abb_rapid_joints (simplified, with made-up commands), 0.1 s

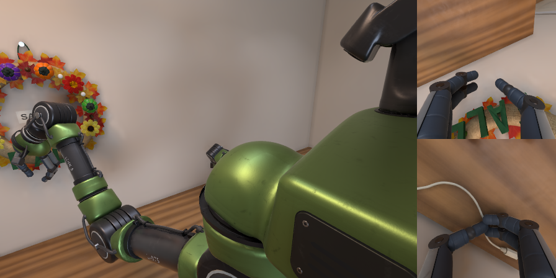R joints -3 60 36 -33 -69 -125, 825 -239 1, 3 -2 -100, -68 73 -4, 0, tips 0 -6 130, 12 3 132, -12 3 132. L joints 20 65 81 -25 -92 -145, 735 508 332, 36 11 -93, 41 87 26, 30, tips 0 24 146, 12 -23 147, -12 -23 147. Torso joints 462. Base. Camera -68 386 630, 80 -51 -31, -54 -84 -3
T_ROB_R: MoveAbsJ [-3.2,59.8,35.7,-33.4,-68.6,-125.0], v10, fine, tool0;
T_ROB_R: g_MoveTo 0.0;
T_ROB_R: Set_thumb [0.0,-6.1,130.4];
T_ROB_R: Set_index [11.5,2.9,132.1];
T_ROB_R: Set_middle [-11.5,3.1,132.5];
T_ROB_L: MoveAbsJ [20.3,64.8,81.5,-24.6,-92.4,-145.3], v10, fine, tool0;
T_ROB_L: g_MoveTo 29.9;
T_ROB_L: Set_thumb [0.0,24.2,145.8];
T_ROB_L: Set_index [11.5,-22.8,146.9];
T_ROB_L: Set_middle [-11.5,-22.8,146.5];
Set_torso [462.3];
Set_base [0.0,0.0,0.0];

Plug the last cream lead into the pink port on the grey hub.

T_ROB_R: MoveAbsJ [-3.2,59.7,35.0,-33.3,-68.3,-124.7], v50, fine, tool0;
T_ROB_R: Set_thumb [0.0,2.9,123.8];
T_ROB_R: Set_index [11.5,-5.6,126.1];
T_ROB_R: Set_middle [-11.5,-5.4,126.4];
T_ROB_L: MoveAbsJ [20.3,64.9,81.3,-24.6,-92.4,-145.2], v10, fine, tool0;
T_ROB_L: g_MoveTo 30.2;
T_ROB_L: Set_index [11.5,-22.7,146.9];
T_ROB_L: Set_middle [-11.5,-22.9,146.4];
Set_base [-0.2,0.1,0.0];
